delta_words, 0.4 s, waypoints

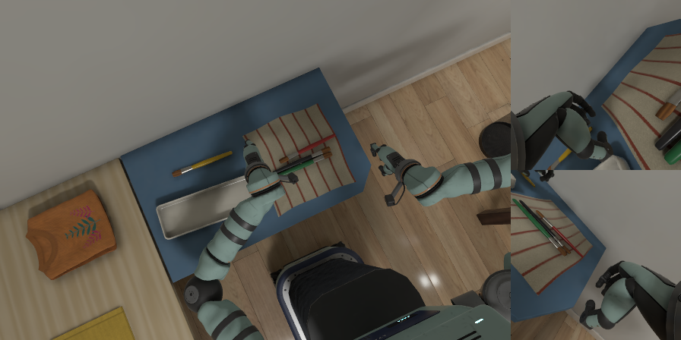R 338 983 196, -2 100 5, -41 -5 91, 15, tips 14 20 90, 14 59 91, 5 36 62. L -5 995 205, -3 100 7, 38 7 -92, 19, tips 14 -18 90, 14 -61 92, 6 -37 62. Base. Camera 1845, 0 99 17, 100 0 0

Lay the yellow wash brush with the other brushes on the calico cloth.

R right 0 tipaway 0 open 1t500500500i500500500m500500499 L left 147 down 20 near 5 tipaway 1 cw 1 open 1i499500500m500500500 B500500500
